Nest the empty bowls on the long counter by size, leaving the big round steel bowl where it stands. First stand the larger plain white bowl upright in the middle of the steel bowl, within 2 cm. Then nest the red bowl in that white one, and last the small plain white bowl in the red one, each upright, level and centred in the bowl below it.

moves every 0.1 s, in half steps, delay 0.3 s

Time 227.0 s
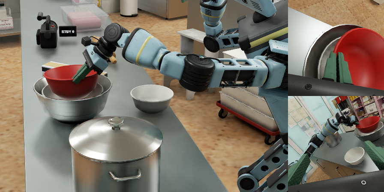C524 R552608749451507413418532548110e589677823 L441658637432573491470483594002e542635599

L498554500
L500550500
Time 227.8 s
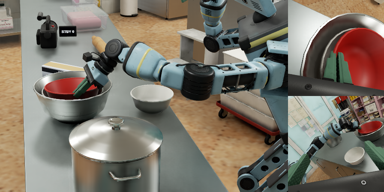C524 R552608749451507413418532548110e589677823 L441671637431572491470483594002e542642597

hold
hold
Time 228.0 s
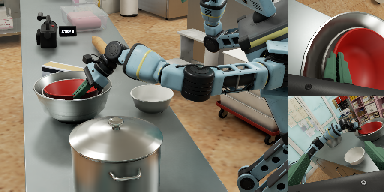C524 R552608749451507413418532548110e589677823 L441673636431572491470483594005e542642597

hold
hold
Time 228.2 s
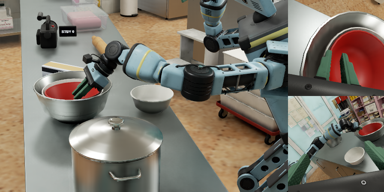C524 R553608749451507413418532548110e589677823 L441673637431572491470483594018e542642597

L507482495e506486491
L517464491e511476484
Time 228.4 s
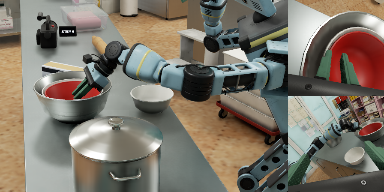C524 R552608749451507413418532548110e589677823 L441673637431572491470483594018e542642597

L544454494
L571458501502500498515
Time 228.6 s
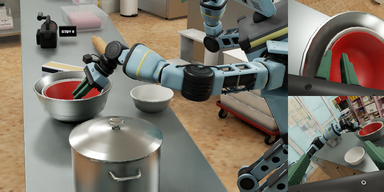C524 R552608749451507413418532548110e589677823 L441673637431572491470483594018e542642597

L591472508505502493500
L602484516508502488500
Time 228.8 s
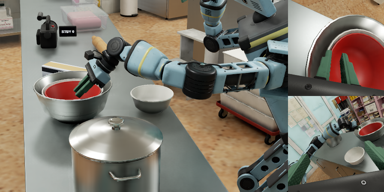C524 R552608749451507413418532548110e589677823 L444668636431572491470483594018e543640595

L607496521511504484500
L610500525513504481500
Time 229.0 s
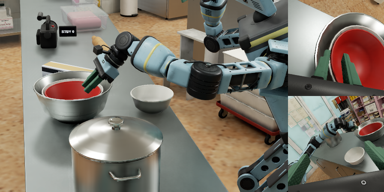C524 R552608749451507413418532548110e590677823 L453664636431572492470482594031e547638590

L610504525513504481500e532494464
L608504525513506481500e532494466
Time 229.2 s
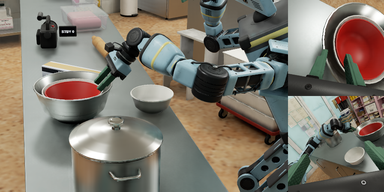C524 R552608749452507413418532548110e590677823 L464662638434575495470481593033e550637585

L610508525515506481500e529500470
L609512527515504479500e526504473
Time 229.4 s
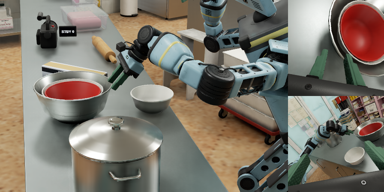C524 R552608749452507413418532548110e590677823 L476662640439579500470478593033e554638581

L603520528511504482500e524504477
L593526530509504484500e519504480
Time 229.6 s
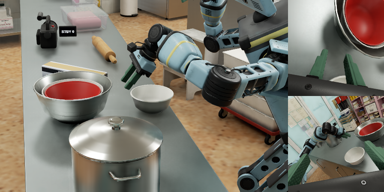C524 R553608749452507413418532548110e589677823 L485663642443582503471476593033e558637577

L572536526508502488500
L549542522505502493500
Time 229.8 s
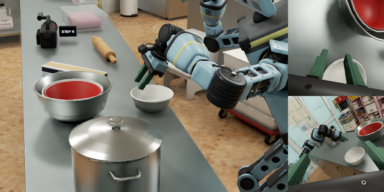C524 R553608749451507413418532548110e589677823 L499664645450586509471473592033e561637574

L526540518
L508532513
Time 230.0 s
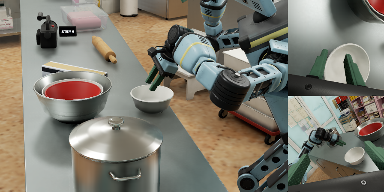C524 R553608749451507413418532548110e589677823 L509667648454588513471472591033e563638572

L501518506
L500506502
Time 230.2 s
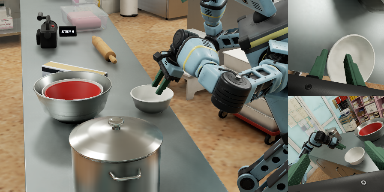C524 R553608749451507413418532548110e589677823 L513672650456589514471471591033e564639571

hold
hold
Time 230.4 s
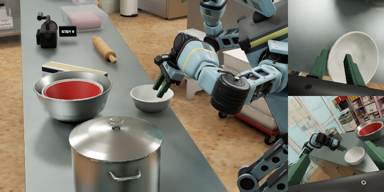C524 R552608749451507413418532548110e589677823 L513674651456589514471471591033e564640571

L504516501
L507532505
L507538507
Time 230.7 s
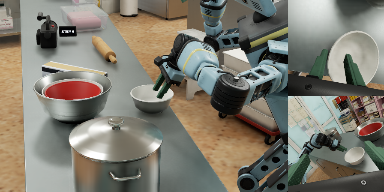C524 R553608749451507413418532548110e589677823 L514675651456589514471471591033e564641571

L505538507
L503530506
